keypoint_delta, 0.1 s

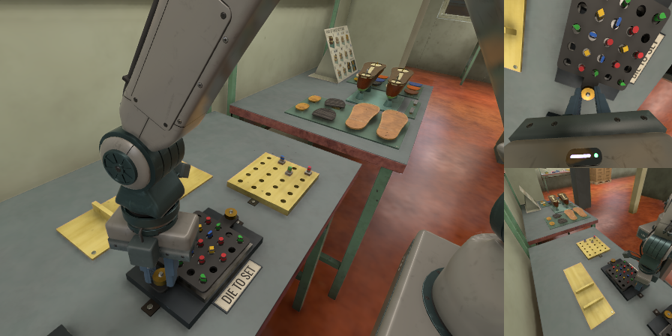R -105 392 273, 0 100 0, 99 0 -13, 23. Base. Camera 448, 5 55 83, 100 -9 0

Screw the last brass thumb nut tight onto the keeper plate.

R500500500490500501510500499 B500500500
